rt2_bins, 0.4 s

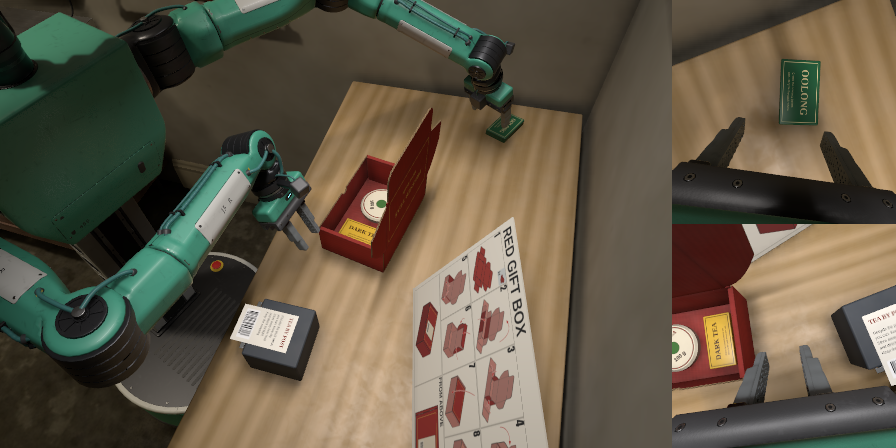R 475 169 159, 43 4 -90, 14 -99 2, 35. L 593 764 78, 8 32 -94, 96 -26 -1, 85. Base. Camera 884 -191 905, -40 44 -80, 81 59 -8

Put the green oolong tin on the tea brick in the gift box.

0 128 128 128 128 128 128 173 148 151 117 126 128 150 57 128 128 128
